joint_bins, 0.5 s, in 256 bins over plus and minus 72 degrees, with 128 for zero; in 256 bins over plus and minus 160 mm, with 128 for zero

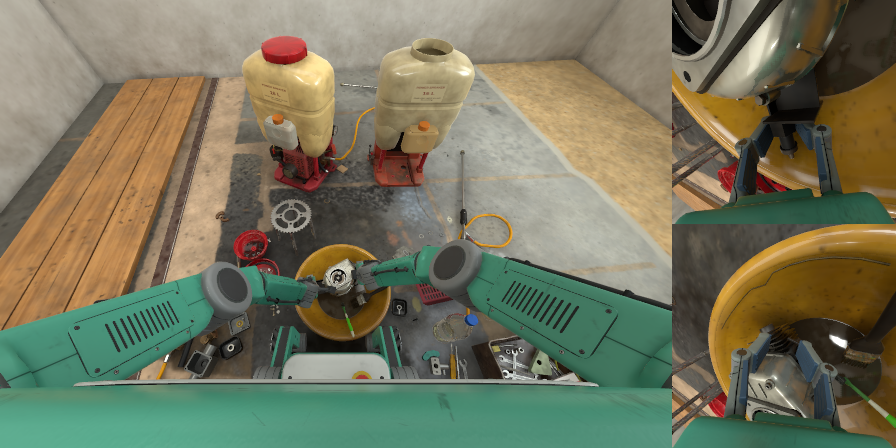R joints 47 -6 33 34 -141 -19 18, 465 -91 107, 40 11 -91, -91 -10 -41, 35. L joints 40 -8 34 29 -143 -25 33, 423 94 81, 41 -1 -91, -90 -16 -41, 23. Torso joints 16. Base. Head 0 57. Camera 112 0 1006, 54 0 -84, 0 -100 0

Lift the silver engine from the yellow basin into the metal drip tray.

126 125 126 123 134 128 124 76 127 125 128 123 134 129 122 0 128 128 128 128 128 128
